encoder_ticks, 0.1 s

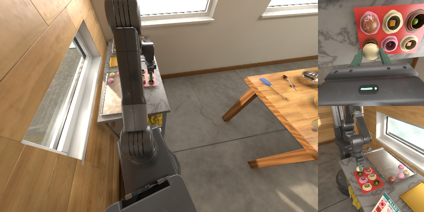R joints 17 50 76 0 54 -94, 578 -227 83, 0 0 -100, 97 -23 0, 50. Torso joints 462. Base. Camera -101 -27 692, 52 -21 -83, -37 -93 0
2241,2617,2909,2047,2667,982,50,462,0,0,2048

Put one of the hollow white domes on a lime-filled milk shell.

2241,2629,2913,2047,2651,981,47,462,0,0,2048
